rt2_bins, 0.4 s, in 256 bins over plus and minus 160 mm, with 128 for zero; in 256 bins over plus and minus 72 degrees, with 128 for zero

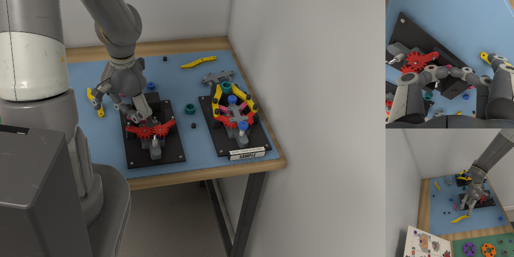R 463 -14 853, 2 -2 -100, 54 84 -1, 0, tips 0 -14 157, 30 94 176, 0 9 159, -30 96 176. Base. Camera -352 -259 1658, 70 6 -71, 14 -99 5

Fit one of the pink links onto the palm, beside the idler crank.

0 128 128 128 128 128 128 246 128 120 131 128 128 128 128 139 134 128 128 128 128 128 128
